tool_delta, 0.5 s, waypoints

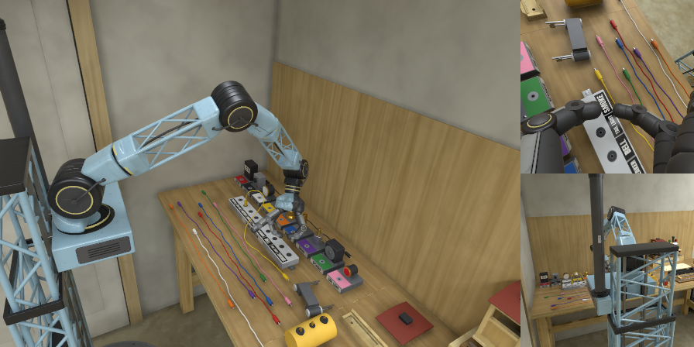R 135 855 1065, -13 81 -57, -99 -15 3, 16, tips 0 -21 158, 30 125 157, 0 18 160, -30 125 157. Base. Camera 973, 2 47 88, 100 -5 0

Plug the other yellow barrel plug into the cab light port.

R507473555494506498499t500500500m500500500r500500500
